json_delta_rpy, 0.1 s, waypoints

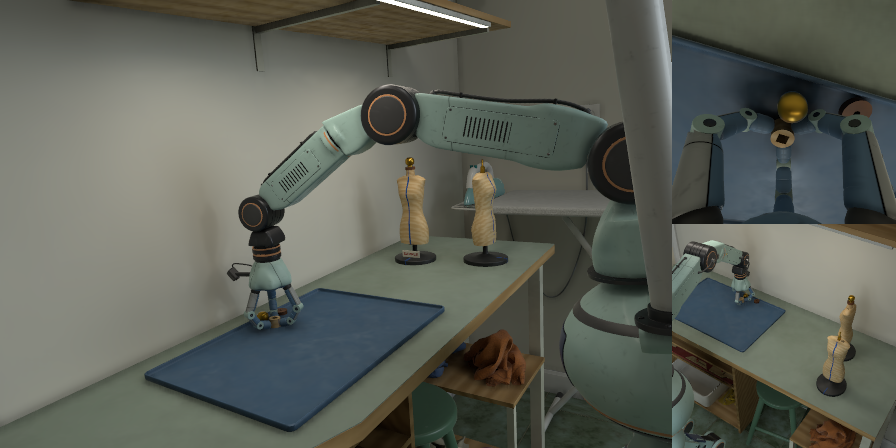R 626 117 5, -1 0 -100, -26 -97 1, 22, tips 0 -20 132, 15 9 132, -16 9 132. Base. Camera -126 884 419, 58 -79 -19, -81 -58 -9

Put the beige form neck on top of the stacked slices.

{"arm": {"position": {"x": 0.0, "y": 0.0, "z": 0.1}, "rotation": {"roll": 0.0, "pitch": -0.1, "yaw": -0.5}, "grip": 0.05, "thumb": {"thumb_x": 0.0, "thumb_y": 1.8, "thumb_z": -1.2}, "index": {"index_x": -3.4, "index_y": -1.6, "index_z": -2.3}, "middle": {"middle_x": 3.7, "middle_y": -1.7, "middle_z": -2.1}}, "base": {"forward": -0.3, "left": 0.0, "turn_left": 0.0}}
